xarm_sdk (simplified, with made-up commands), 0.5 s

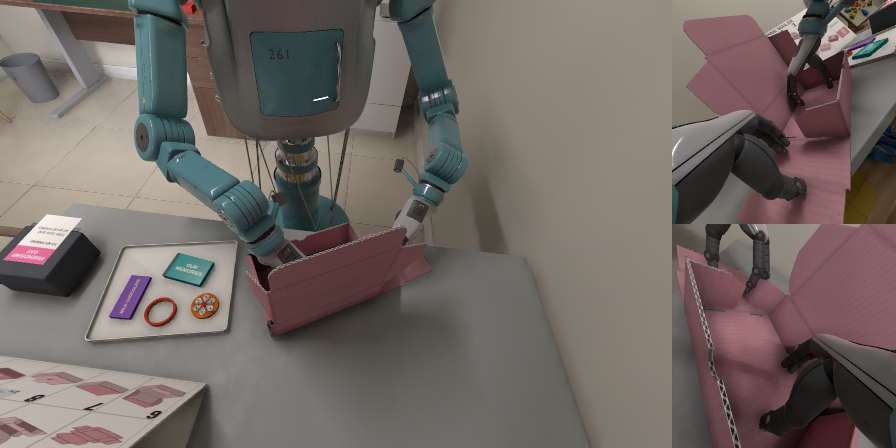R 557 -76 756, 1 0 -100, 75 66 1, 72, tips 11 2 124, 19 89 125, 4 89 125. L 509 126 768, 6 -28 -96, -78 59 -22, 50, tips 15 -13 124, 22 -80 125, 5 -77 125. Base. Camera 854 -109 1333, -61 19 -77, 24 97 5
right.set_servo_cartesian([557.2, -76.4, 756.3, 179.5, 0.4, 131.4])
right.set_gripper_position(638)
right.move_thumb(11.0, 1.9, 123.6)
right.move_index(19.4, 89.1, 125.1)
right.move_middle(3.9, 88.7, 124.5)
left.set_servo_cartesian([509.4, 125.6, 767.9, -167.1, -10.5, -129.6])
left.set_gripper_position(445)
left.move_thumb(14.9, -13.4, 124.4)
left.move_index(22.2, -80.0, 125.3)
left.move_middle(5.1, -77.3, 125.5)
base.move(0.0, 0.0, 0.0)

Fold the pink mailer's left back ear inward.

right.set_servo_cartesian([552.2, -76.3, 741.8, 181.0, -0.2, 131.7])
right.set_gripper_position(625)
right.move_thumb(14.9, 4.8, 123.9)
right.move_index(20.8, 89.7, 125.4)
right.move_middle(4.3, 90.0, 125.1)
left.set_servo_cartesian([519.8, 104.4, 769.8, -163.7, 3.3, -146.9])
left.set_gripper_position(490)
left.move_index(20.8, -78.9, 125.3)
left.move_middle(7.3, -88.4, 126.1)
base.move(-0.1, 0.3, 0.0)
